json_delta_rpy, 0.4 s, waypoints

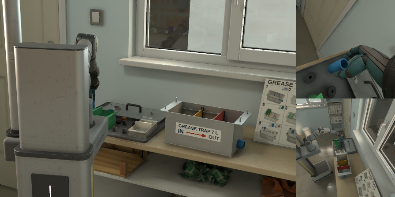R 667 92 75, 0 0 -100, 99 16 0, 50, tips 13 8 105, 18 70 105, 3 71 106. Base. Camera -1311 -408 692, 96 10 -28, 11 -99 3

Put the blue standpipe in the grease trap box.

{"arm": {"position": {"x": 0.2, "y": 0.5, "z": -9.1}, "rotation": {"roll": 0.1, "pitch": -0.2, "yaw": 0.0}, "grip": 0.57, "thumb": {"thumb_x": 0.0, "thumb_y": 3.0, "thumb_z": 0.0}, "index": {"index_x": 0.0, "index_y": -3.0, "index_z": 0.0}, "middle": {"middle_x": 0.0, "middle_y": -3.0, "middle_z": 0.0}}}
